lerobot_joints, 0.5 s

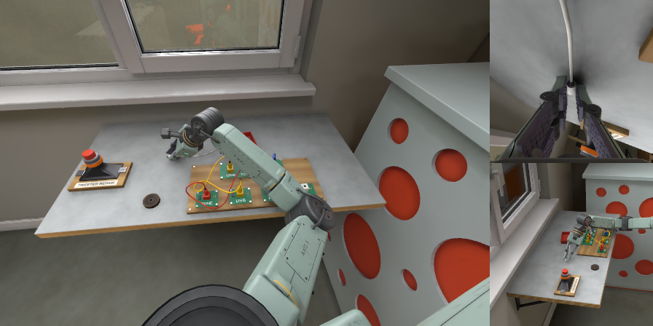R joints 64 64 -70 107 -105 72 -41, 817 -4 25, 49 47 -73, -87 35 -35, 11. Torso joints 578. Camera 230 -31 529, 64 -27 -72, -39 -92 0
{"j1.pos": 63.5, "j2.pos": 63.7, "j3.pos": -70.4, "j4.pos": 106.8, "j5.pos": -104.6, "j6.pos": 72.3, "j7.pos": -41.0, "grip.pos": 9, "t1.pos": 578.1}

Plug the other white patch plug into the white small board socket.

{"j1.pos": 66.6, "j2.pos": 66.8, "j3.pos": -62.6, "j4.pos": 111.0, "j5.pos": -98.9, "j6.pos": 79.1, "j7.pos": -17.3, "grip.pos": 0, "t1.pos": 577.8}
